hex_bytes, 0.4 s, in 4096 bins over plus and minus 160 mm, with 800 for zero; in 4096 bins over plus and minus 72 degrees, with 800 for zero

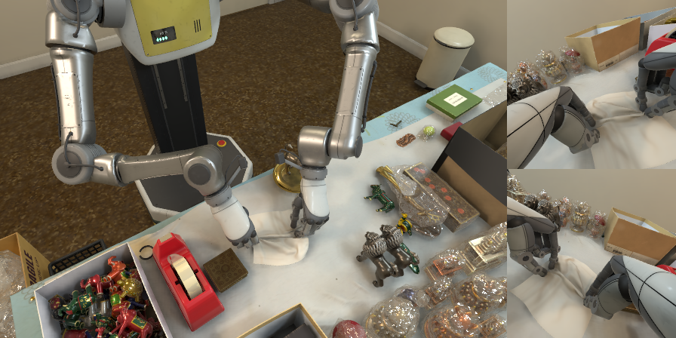R 0 754 407, 27 96 12, 39 1 -92, 0, tips 18 44 132, 18 57 134, 7 49 68, -11 47 60. L 113 754 436, -29 96 -6, -33 -4 94, 0, tips 17 -41 132, 18 -64 133, 7 -47 77, -11 -43 69. Camera 768, 0 76 64, 100 0 0

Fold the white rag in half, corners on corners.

8017FF800800800800FFF8008008008008008008008008008008008007FF801800800800800DB57F686A8157ED79481C800800815800800812
